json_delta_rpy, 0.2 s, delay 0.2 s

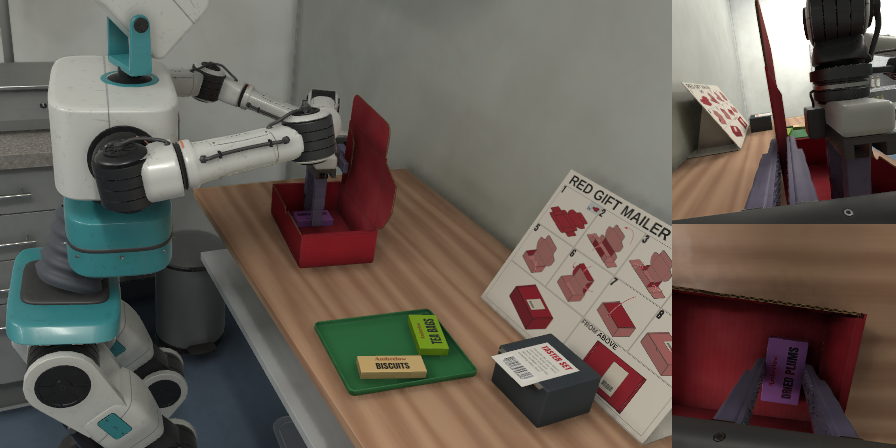R 463 76 22, 0 0 -100, 0 100 0, 49. L 539 85 134, -1 -100 0, -100 1 3, 8. Base. Camera 14 -1312 748, 31 84 -45, 95 -29 10

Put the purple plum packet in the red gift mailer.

{"right": {"grip": 0.50}, "left": {"grip": 0.00}}
